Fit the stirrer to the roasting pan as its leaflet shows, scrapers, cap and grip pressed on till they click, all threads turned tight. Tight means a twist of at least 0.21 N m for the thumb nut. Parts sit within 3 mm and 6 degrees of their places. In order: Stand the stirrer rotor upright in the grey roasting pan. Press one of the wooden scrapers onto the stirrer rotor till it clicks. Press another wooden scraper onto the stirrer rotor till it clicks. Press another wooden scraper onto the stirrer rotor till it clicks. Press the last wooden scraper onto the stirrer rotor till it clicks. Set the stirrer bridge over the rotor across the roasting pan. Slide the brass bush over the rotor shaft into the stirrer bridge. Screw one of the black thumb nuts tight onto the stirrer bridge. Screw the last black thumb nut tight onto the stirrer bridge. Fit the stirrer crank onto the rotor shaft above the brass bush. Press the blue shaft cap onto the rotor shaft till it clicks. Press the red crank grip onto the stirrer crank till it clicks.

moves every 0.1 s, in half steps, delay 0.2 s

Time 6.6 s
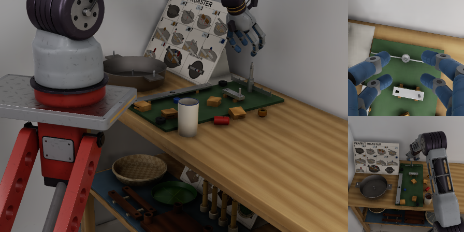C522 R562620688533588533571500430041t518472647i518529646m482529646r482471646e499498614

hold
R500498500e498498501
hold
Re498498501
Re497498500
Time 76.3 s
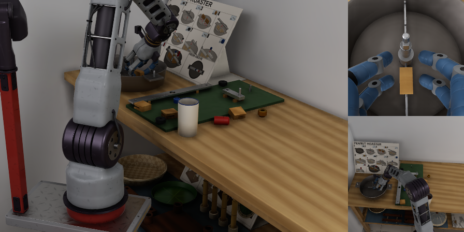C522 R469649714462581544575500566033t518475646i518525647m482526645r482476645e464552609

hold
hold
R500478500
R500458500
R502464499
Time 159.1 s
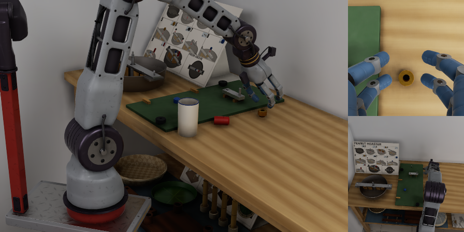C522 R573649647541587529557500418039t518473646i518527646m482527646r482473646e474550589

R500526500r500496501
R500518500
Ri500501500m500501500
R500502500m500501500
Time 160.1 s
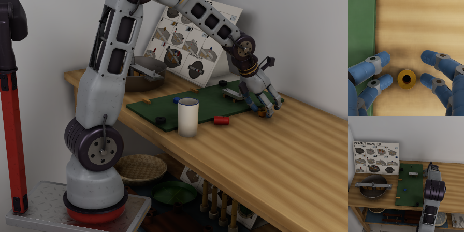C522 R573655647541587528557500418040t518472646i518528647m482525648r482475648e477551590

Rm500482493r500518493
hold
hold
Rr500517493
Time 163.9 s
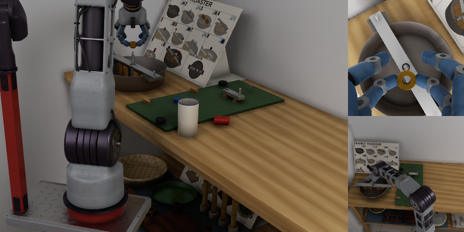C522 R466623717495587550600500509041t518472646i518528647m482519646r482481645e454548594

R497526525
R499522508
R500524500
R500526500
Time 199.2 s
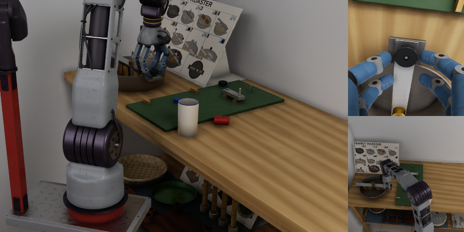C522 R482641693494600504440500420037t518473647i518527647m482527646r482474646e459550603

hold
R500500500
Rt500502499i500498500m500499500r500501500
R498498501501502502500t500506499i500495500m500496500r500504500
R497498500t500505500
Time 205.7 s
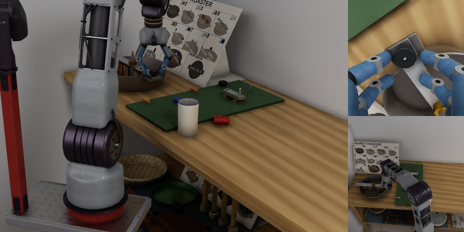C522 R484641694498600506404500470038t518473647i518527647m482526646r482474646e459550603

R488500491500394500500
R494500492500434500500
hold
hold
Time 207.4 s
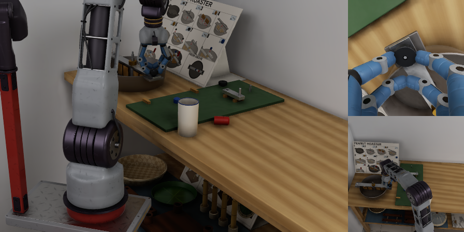C522 R486641695501600507400500510022t518481647i518519646m482505641r482495641e459550603

R509500488500618503500
R506500485500616503500
R504500485501616502500
R499500486501618502500
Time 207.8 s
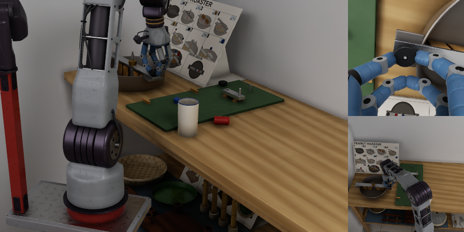C522 R489641693506600505435500576022t517481647i518519646m482505641r482496641e459550603

R495500486501618502500
R492500486501616502500
R489500488502616503500
R486500491504618502500
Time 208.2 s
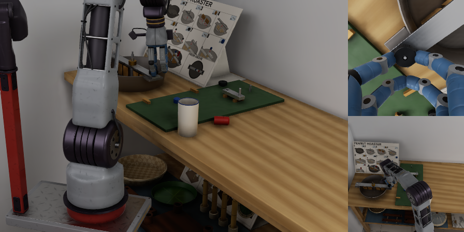C522 R490641689508600498518500598022t517481647i518518646m482505641r482496641e459550603

R484500495503618500500
R483500501501610502500t502535481i499456472m500471480r500529480
R488500504501568502500
R494500505503524500500
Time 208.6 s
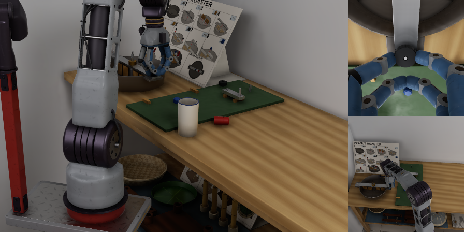C522 R487641686503600493592500540022t517481646i518519646m482505641r482496641e459550603

Ri499455472
Rt501534481i499455472
R498500507500504500500i499455471
R495500506500528500500t501535480i499454470m500470479r500530479
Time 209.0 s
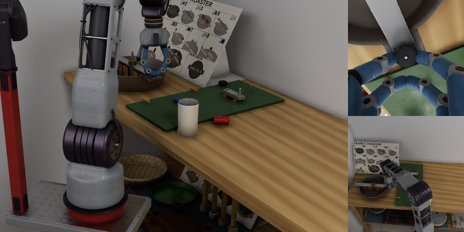C522 R486641685502600493598500520022t518482646i518520646m482505641r482496641e459550603

R491500504503554500500i499454470
R489500506503568500500i499454470
R489500508501570502500i498454470
R490500510501570502500i498454470
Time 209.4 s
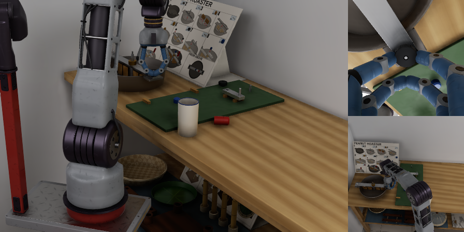C522 R485641685500600493600499492022t518482646i518519646m482505641r482496641e459550603

R492500509503566500500i498453470
R496500508503542500500i498453470
Ri498454470
Ri498454470
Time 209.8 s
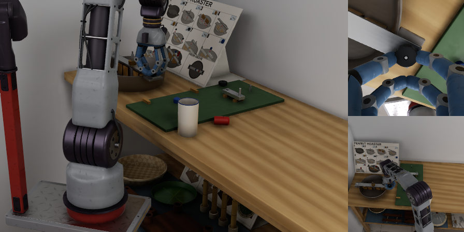C522 R482641686497600494584500446022t518482646i518520646m482505641r482496641e459550603

Ri498454470
R501500504500504500500i498454470
R499500506500526500500i498454470
R497500510502548499500i498454470
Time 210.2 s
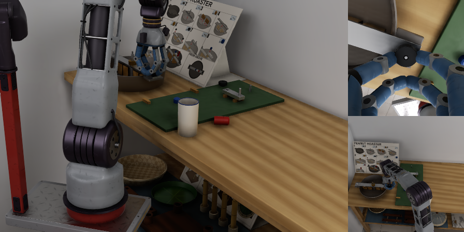C522 R482641686496600494582500443022t518482646i518520646m482505641r482496641e459550603

R497500510503558500500i498454470
R497500510501560502500i498454470
R498500511501562502500i498454470
R500500510500558500500i498454470
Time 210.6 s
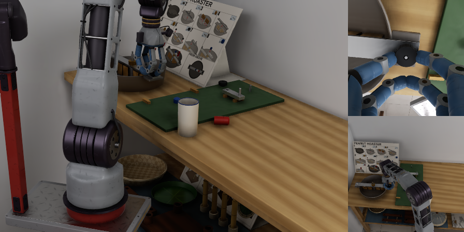C522 R481641687494600496558500418021t518482646i518519646m482505641r482496641e459550603

R503500508502536499500i498454470
R504500505502514499500i498454470
Ri498454470
Ri498454470
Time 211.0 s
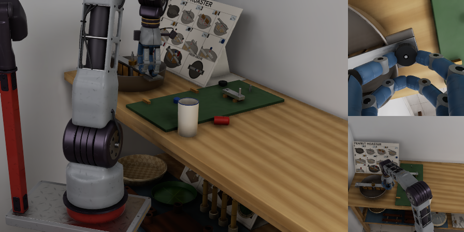C522 R480641689494600498528500404021t517482646i518519646m482505641r482496641e459550603

R506500501500502500500i498454470
R505500504500516500500i498454470
R504500505500526500500i498454470
R504500502502520499500i497454470
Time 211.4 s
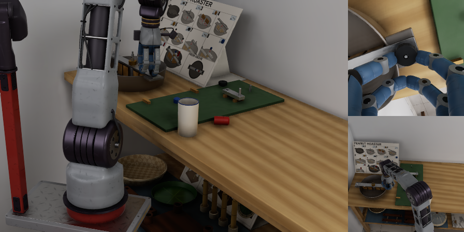C522 R480641689493600498523500403021t517482646i518519646m482505641r482496641e459550603

Ri497454470
Ri497454470
R506500501i497454470
R500500500500500500500i497454470
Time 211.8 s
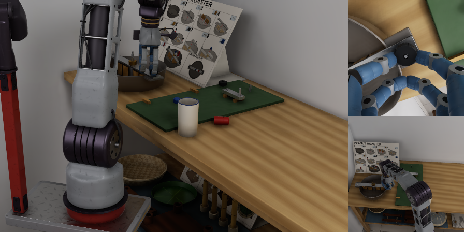C522 R480641690494600499515500401021t517482646i518519646m482505641r482496641e459550603

Ri497454470
Ri497454470
Ri497454470
R500500500500500500500i497454470
Ri497454470
hold
Rm500471479r500529479
Rt501532482i500455472m500473480r500527480
Rt501517493i500476490m500487492r500512492
Rt500499500i500499500m500503500r500497500
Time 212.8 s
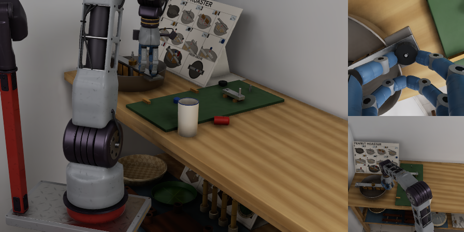C522 R480641690494600499516500401022t518482646i518520647m482505641r482495641e459550603

Ri500501500m500504500r500496500
Rm500505500r500496500
Rt500500499r500497500
Rt500499500i500500499
Rt500495500i500504500m500506502r500494502
Rt501490500i500509500m500514504r500485504
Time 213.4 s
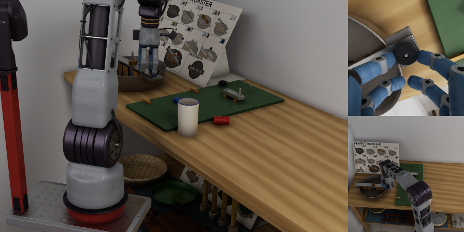C522 R480641690494600499516500401026t517479646i518522647m482510641r482490641e459550603

Rm500516504r500483504
Rt501496500i500504500m500513503r500487503
Rr500492502
Rt500501500i500499500m500504501
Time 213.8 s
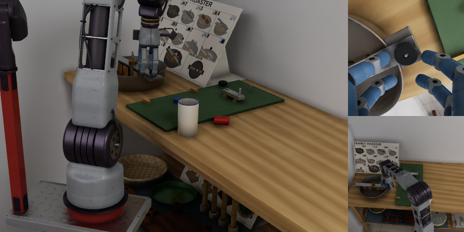C522 R480641690494600499516500401043t518470646i518529647m482524645r482476645e459550603

R503494500
R506482501500502500500
R521472491502486506500m500500501r500501500
R544470479506460511500
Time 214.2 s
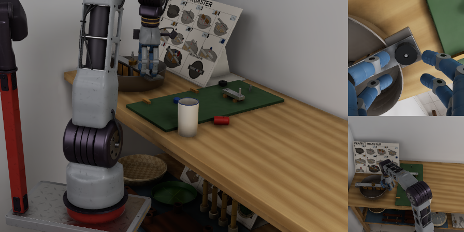C522 R480639690494600499515500401042t518471646i518529647m482529646r482471647e459550603

R566474475509442516500
R581482478513434518500
R592490485518430517500
R596494490522428516500
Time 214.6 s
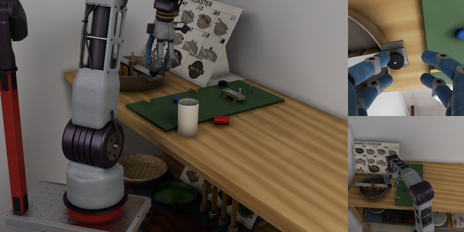C522 R493634685482598502551511414042t518471646i518529647m482529647r482472647e464550601

R598496493525428513500
R600500497530428513500
R600504502536426511500
R599508508542426509500
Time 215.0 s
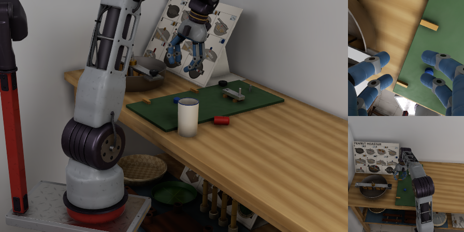C522 R512633684470595506581529450042t518471646i518529647m482529647r482472647e472553605

R596510515548426507500
R594514521554426502500
R583518533559426498500
R571524544564428494500
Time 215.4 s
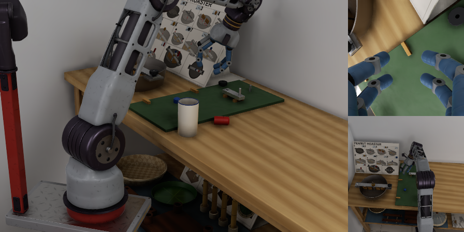C522 R533634687457588517590542512042t518471646i518529647m482529647r482472647e489560612

R548530557563434490500
R522532566559444488500
R498528564546460488500r500499500
R486524551530476493500
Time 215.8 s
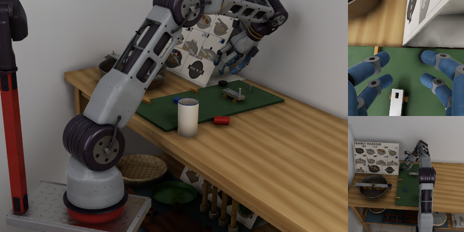C522 R546639698447579532570518570042t518471646i518529647m482529647r482472647e505571618

R484512532516488495500
R492506513
hold
R499502498500500500500
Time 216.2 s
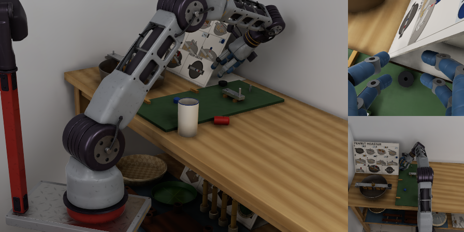C522 R543643708445574539557500582042t518471646i518529647m482529647r482471647e507576623

hold
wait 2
R502500499
hold
R502500499
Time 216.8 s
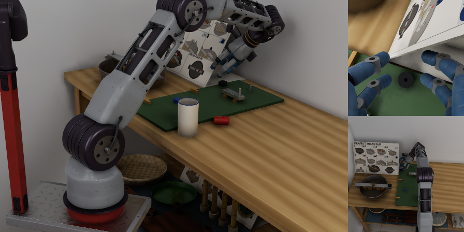C522 R543643708445574539557500582042t518471646i518529647m482529647r482471647e507576623

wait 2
R500502500
R497514502
R495526504498500501500
R497532502
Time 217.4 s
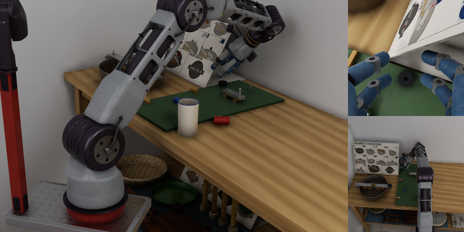C522 R543644707445574539557500582042t518471646i518529647m482529647r482471647e507576623

R498532501
R500526500
R500518500
hold
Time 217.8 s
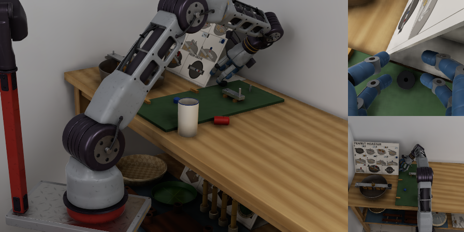C522 R543651708445574538557500582042t518471646i518529647m482529647r482471647e508577624

R500502500
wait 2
Rm500490501r500509502
Rm500482495r500518495
Rm500482495r500518495
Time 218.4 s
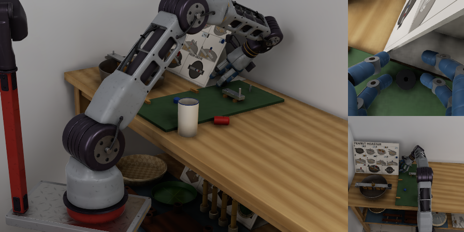C522 R543652708445574538557500582042t518471646i518529647m482529647r482471647e509577625

Rm500482494r500518494
Rm500482493r500518493
hold
hold
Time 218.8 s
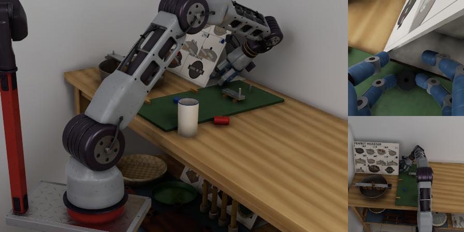C522 R543652708445574538557500582042t518471646i518529647m482520646r482480646e509577625

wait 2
R500490500
R505478496500504500500
R522460473500524500500
R542448446500544500500
